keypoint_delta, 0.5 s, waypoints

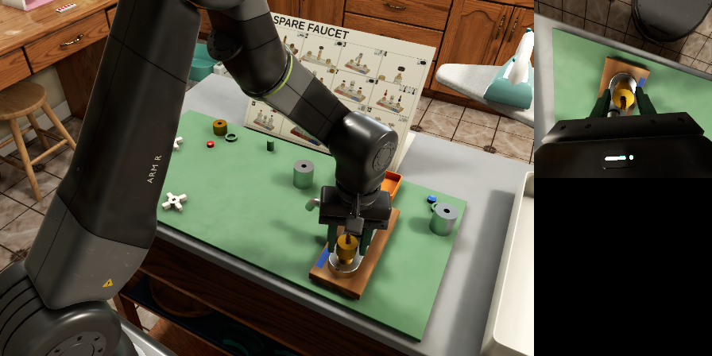R 141 624 526, 0 100 0, -99 0 12, 44. Base. Camera 715, 0 66 75, 100 0 0

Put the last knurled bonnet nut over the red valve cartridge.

R494450511500500500500499499 B500500500
